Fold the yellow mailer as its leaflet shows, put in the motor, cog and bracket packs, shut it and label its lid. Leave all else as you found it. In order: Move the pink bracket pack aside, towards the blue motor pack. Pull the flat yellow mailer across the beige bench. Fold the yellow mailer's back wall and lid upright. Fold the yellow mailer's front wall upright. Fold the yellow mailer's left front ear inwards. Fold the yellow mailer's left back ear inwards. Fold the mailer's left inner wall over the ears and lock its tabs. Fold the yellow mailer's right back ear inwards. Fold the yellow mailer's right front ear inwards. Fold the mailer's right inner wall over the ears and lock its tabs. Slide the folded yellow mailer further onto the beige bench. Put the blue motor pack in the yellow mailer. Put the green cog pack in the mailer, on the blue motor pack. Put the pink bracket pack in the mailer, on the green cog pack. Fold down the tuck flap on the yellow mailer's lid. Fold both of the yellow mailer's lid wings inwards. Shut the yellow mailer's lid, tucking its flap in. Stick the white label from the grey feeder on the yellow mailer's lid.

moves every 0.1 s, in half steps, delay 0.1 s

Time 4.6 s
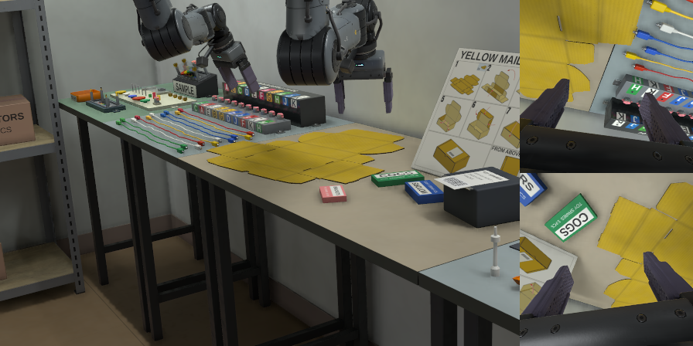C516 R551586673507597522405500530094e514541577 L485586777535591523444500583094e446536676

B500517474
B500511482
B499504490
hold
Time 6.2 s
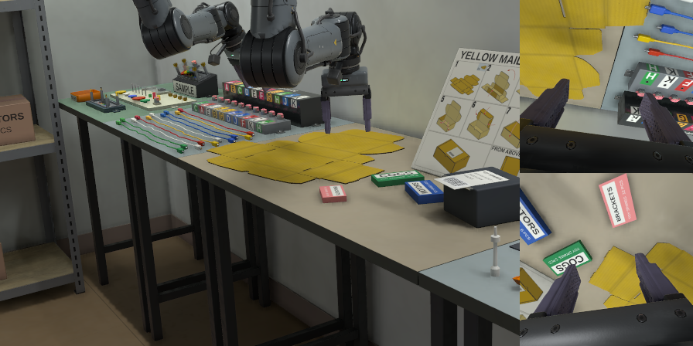C516 R538594655502600507401501513074e501540569 L494586779537591520452500588094e445536682

R457564451488480503500
R474554467492488502500
R487538482497494502500
R494518494
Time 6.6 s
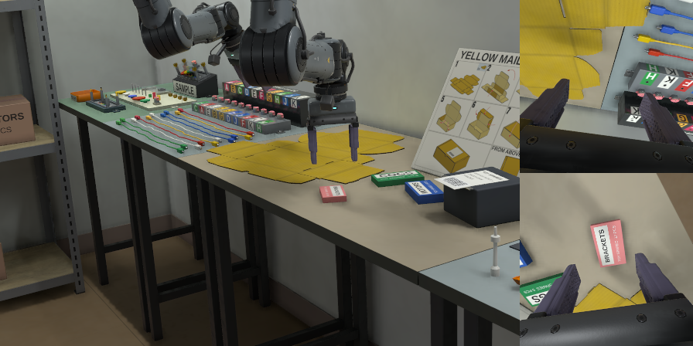C516 R531606645500600500400500500074e500538561 L494586779537591520452500588094e445536682

hold
R500500500
hold
R500502500500500500497
R498512501
R498524501
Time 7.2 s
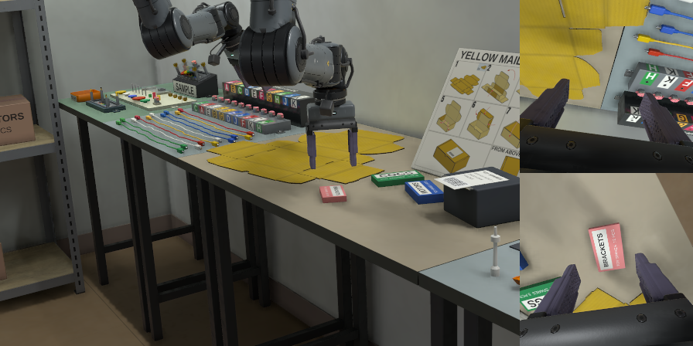C516 R530608645500600500400500499074e500537561 L494586779537591520452500588094e445536682

R498540501
R498552501
R498552501502500499497
R498546501
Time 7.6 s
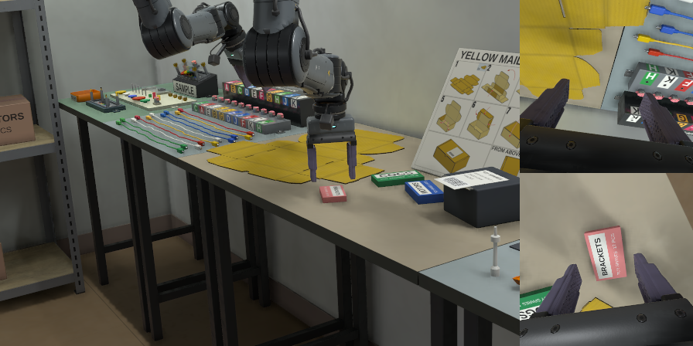C516 R529617645500600500400500499071e502538562 L494586779537591520452500588094e445536682

R500532500500500500497
R500518500
hold
hold
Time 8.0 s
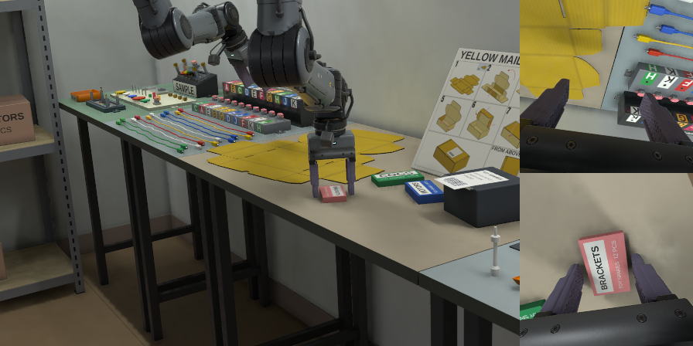C516 R529625645500600500400500499065e503539564 L494586779537591520452500588094e445536682

R500500500500500500497
hold
R500500500500500500497
hold
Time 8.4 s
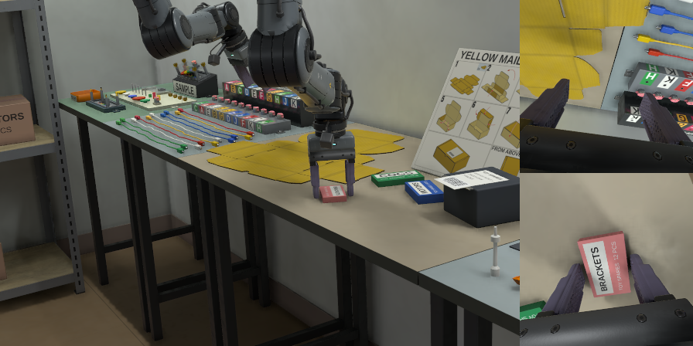C516 R529625645500600500400500499062e503539564 L494586779537591520452500588094e445536682

R500500500500500500497
hold
R500500500500500500497
hold
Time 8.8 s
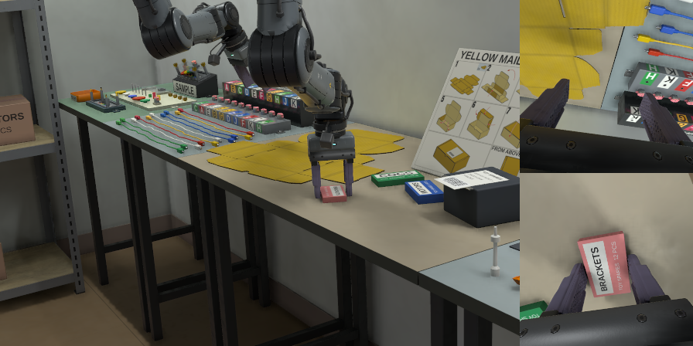C516 R529625645500600500400500499056e503539564 L494586779537591520452500588094e445536682

R500500500500500500497
hold
R500500500500500500497
hold
hold
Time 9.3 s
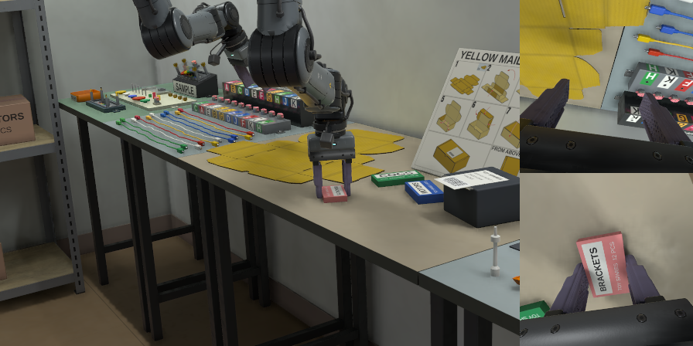C516 R529625645500600500400500499049e503539564 L494586779537591520452500588094e445536682

hold
R504488495
R513476490
R528470477
R544470468
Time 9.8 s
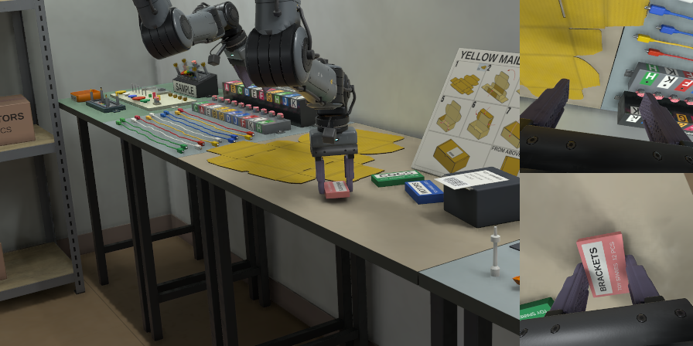C516 R531621643500600500400500499049e503538563 L494586779537591520452500588094e445536682

R551486461
R555506459
R544524468
R529530478
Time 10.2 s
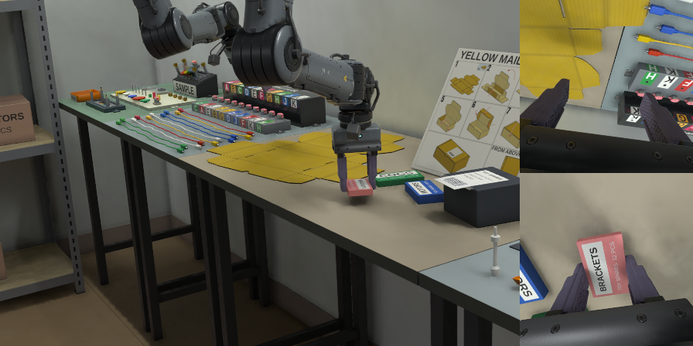C516 R543620635500600500400500499049e498537561 L494586779537591520452500588094e445536682

R516524491
R505514497499500498515
R502506499
hold
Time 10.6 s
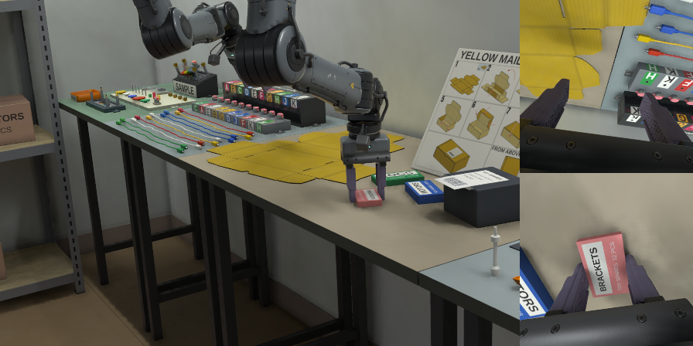C516 R545624633500600500400500499049e500538562 L494586779537591520452500588094e445536682

hold
hold
hold
R500498500
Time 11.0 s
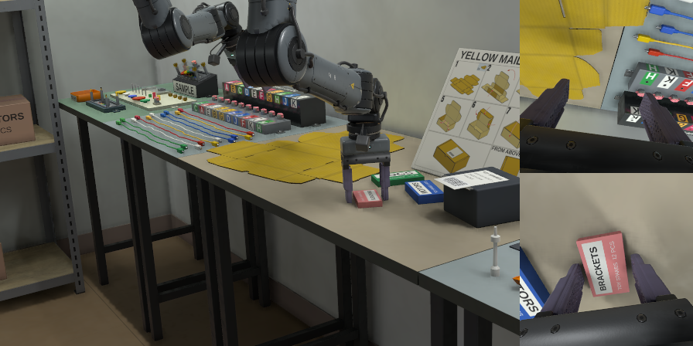C516 R546625633500600500400500499064e500538562 L494586779537591520452500588094e445536682

R500486500
R498468501
R497444502
R496426505
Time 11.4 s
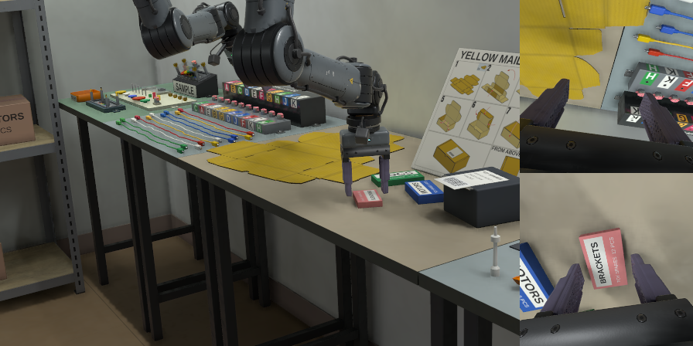C516 R545619633500600500400500499064e499537561 L494586779537591520452500588094e445536682

R496418509
R494420513
R494440513
R494462510
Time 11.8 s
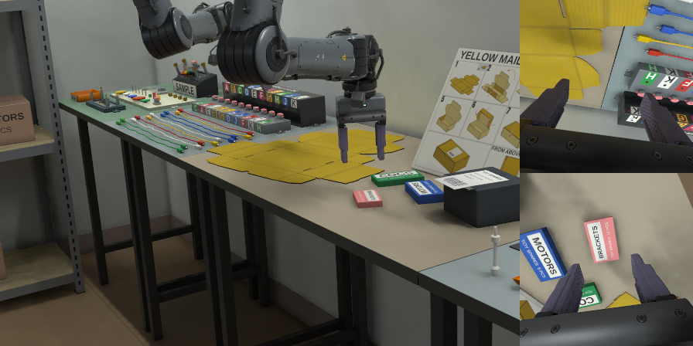C516 R544604635501600500400501499064e493537562 L494586779537591520452500588094e445536682

R498482504
hold
R500500500
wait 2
R500510500e497510502 L500510500e500510500
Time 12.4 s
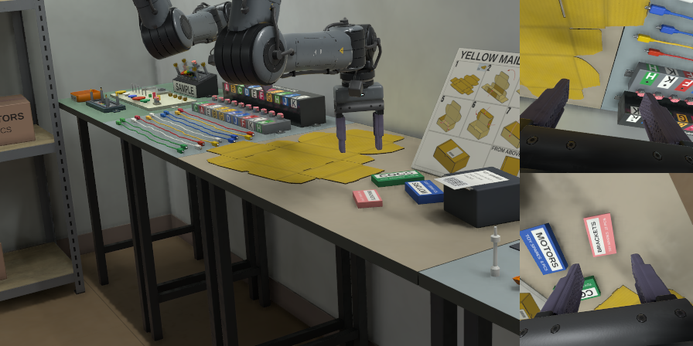C516 R544598636500600500400500499064e491537563 L494586779537591520452500588094e445536682

R500524500e498524501 L500524500e500524500
R500530500e498530501 L500530500e500530500
R500522500e497524499 L500522500e500524500
Re497510499
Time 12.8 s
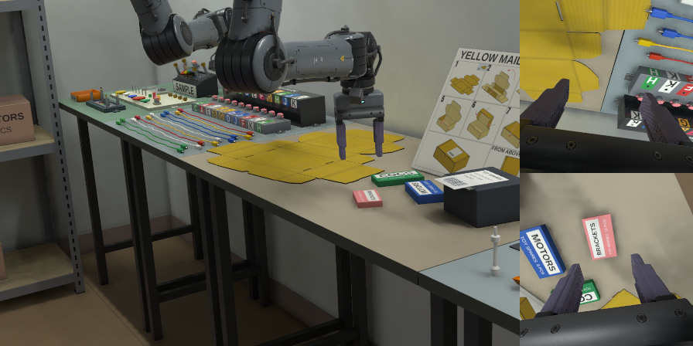C516 R544603636500600500400500499064e491541563 L494590779537591520452500588094e445541682

hold
hold
hold
hold
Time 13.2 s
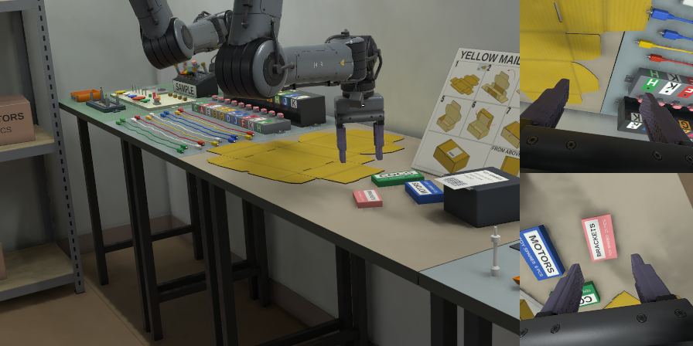C516 R544604636500600500400500499064e491542563 L494591779537591520452500588094e445542682

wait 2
Re494502513
hold
Re491502521
hold
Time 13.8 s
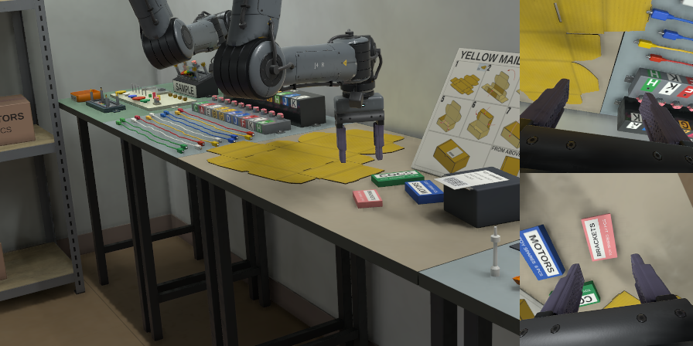C516 R544604636501600500400501499064e491542565 L494591779537591520452500588094e445542682

Re494504522
R501502502500502500497 L500502500500500500460
R504502514501504502500e502504527 L500514500500500500460
R506504526502506503500e508506534 L501530497500500500460
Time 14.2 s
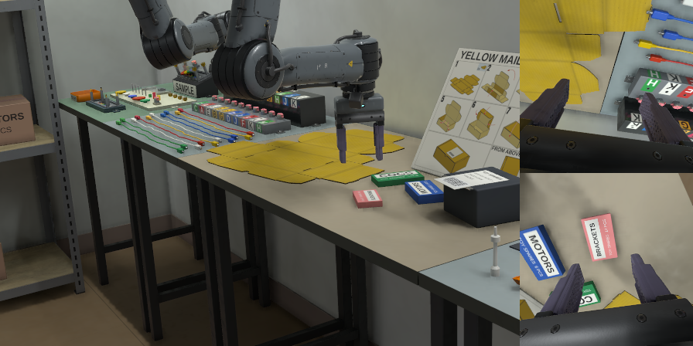C516 R544604636501600500400501500064e490543569 L494591779537591520452500588094e445542682

R509506548502512503500 L501550497500500500460
R513510566503516505497 L502570496500500500460
R516512576504518507500 L502582496500500500460
R517512580504522507497 L499582498500500500460
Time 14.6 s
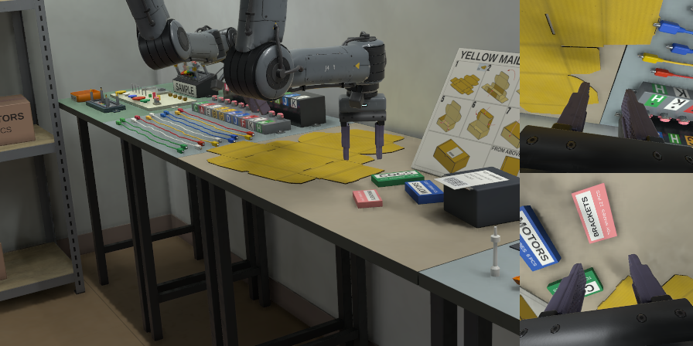C516 R546606648497600502401496510058e494545578 L494605778537591520452500588037e443542683

R517512580504524507500 L499572498500500500470
R517514580507524508497 L502558499
R517514580507524508500 L502536499
R517514580505526509497 L500516500
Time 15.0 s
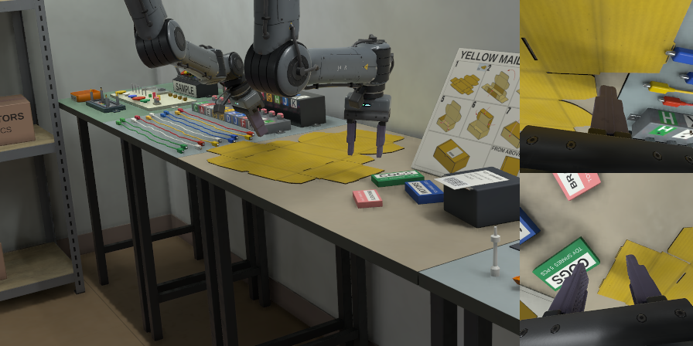C516 R550609666491599507404490528052e503546590 L495620778537591520452500588000e441542687

R517516580505528509500
R518518579508532509497
R517520578509536511500
R516522576508540514497
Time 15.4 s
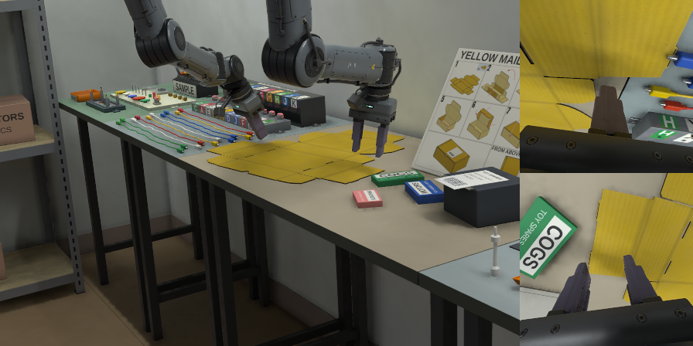C516 R554613684486598514415481549046e511545603 L494621778537591520452500588000e441542688

R516524572509548516500e525484550
R513526562511552515497e524486537
R509528543511548515500e516490523 L499504498
R506528526510540513497e512494512 L499508498
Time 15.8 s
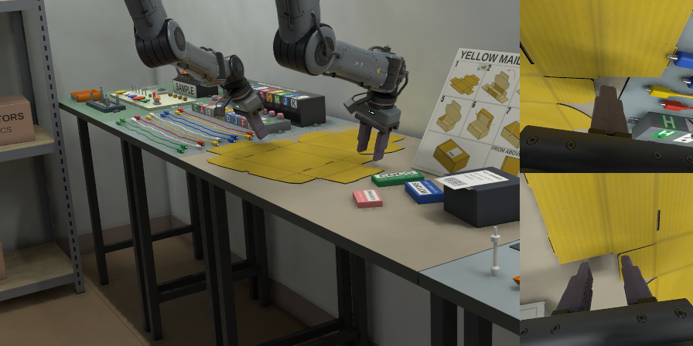C516 R557618698482595525436470571040e517541615 L495621778537591520452500588000e441542688

R503526512505526509500e507498505 L500512500
R502520503502514503497e504500500 L500514500
R499514503 L500512500
R497516502502500499497 L499508503
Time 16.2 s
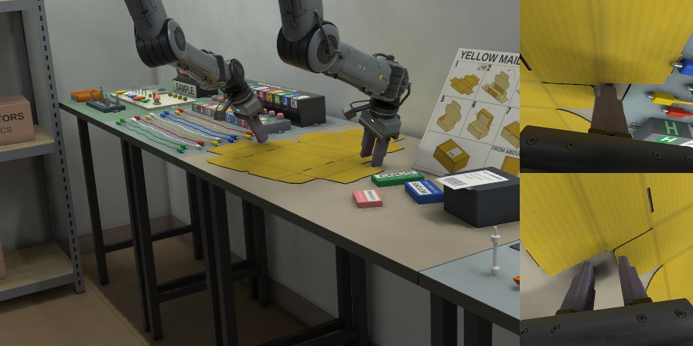C516 R558623702482593532456463582034e518540617 L495623778537591520452500588000e441542689

hold
R496516505503498501497
L499504503502500499500
R494514506504498502497
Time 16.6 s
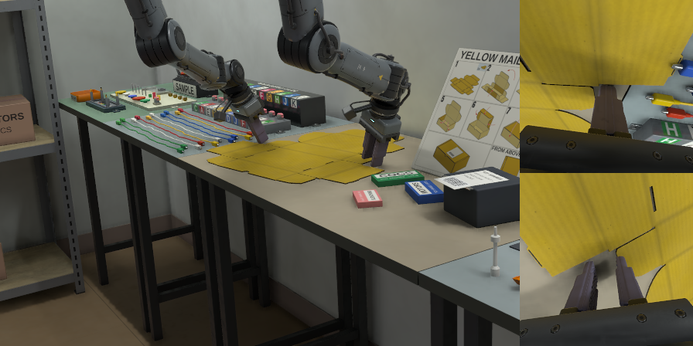C516 R558623701483593532456464582027e518540616 L495624778537591520452500588000e441542689

hold
R493514508504498500497
hold
R493512511504498502497
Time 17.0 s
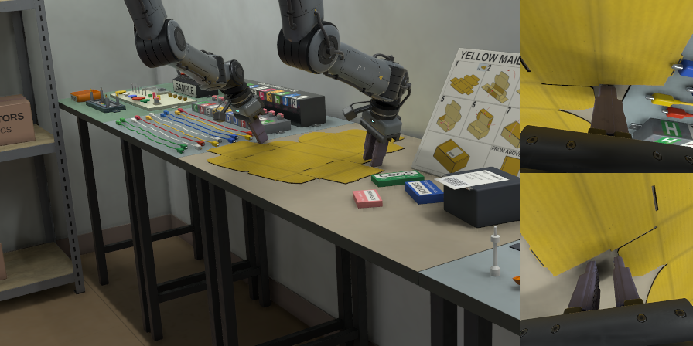C516 R559623701483593532456464583022e518540616 L495624778537591520452500588000e441542689

hold
R491512512505498501497
hold
R491510512505496501497
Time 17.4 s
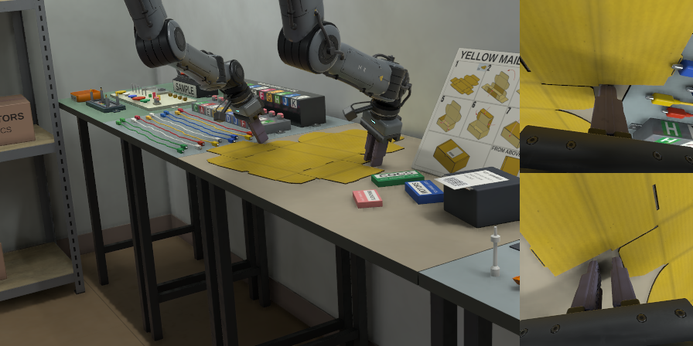C516 R559623700483593531457464583017e519540616 L495624778537591520452500588000e441542689

hold
R490510510504498502497
hold
R492510509503496501497
